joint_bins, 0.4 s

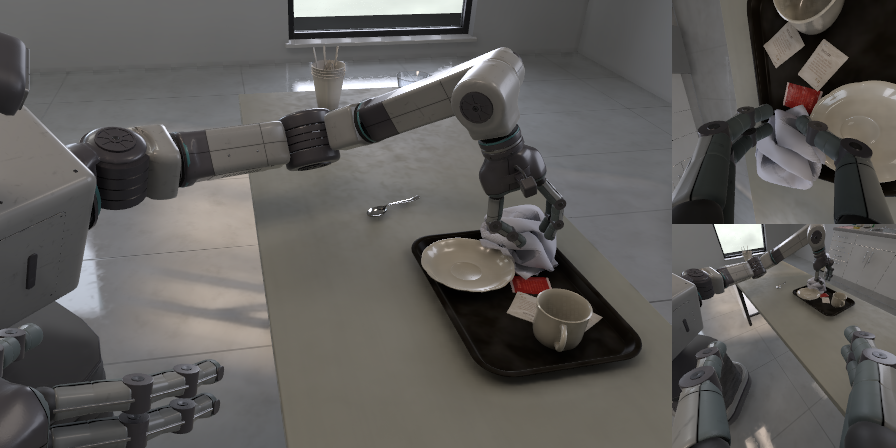R joints 102 35 -27 96 126 -92 60, 629 -89 291, -19 89 -42, 97 23 4, 126, tips 0 -75 146, 12 74 147, -12 74 147. L joints 99 67 -41 76 -118 97 -145, 735 570 97, 39 20 -90, -70 -57 -43, 25, tips 0 22 145, 12 -20 146, -12 -20 146. Torso joints 40. Camera 923 -251 592, -47 71 -53, 82 57 2

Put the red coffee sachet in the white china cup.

128 128 128 128 128 128 128 255 128 128 128 128 128 128 128 128 128 127 128 128 127 128 126 127 52 128 128 128 128 128 128 128 128 128 128
